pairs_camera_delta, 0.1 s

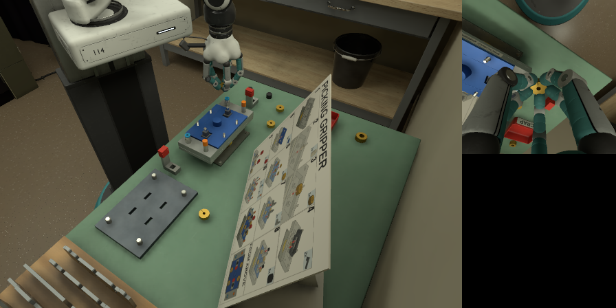R -23 -203 915, 2 68 73, 83 -42 38, 19, tips 0 -17 145, 15 -6 146, 11 13 146, -10 15 146, -17 -5 147. Base. Camera 636, -2 -68 -73

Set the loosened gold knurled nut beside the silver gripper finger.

position x=+7 y=-2 z=+25 rotation rx=+0.7 ry=+15.4 rz=+17.1 grip=-15 thumb thumb_x=+0 thumb_y=+13 thumb_z=-7 index index_x=-21 index_y=+8 index_z=-14 middle middle_x=-15 middle_y=-15 middle_z=-13 ring ring_x=+13 ring_y=-18 ring_z=-14 little little_x=+23 little_y=+4 little_z=-14
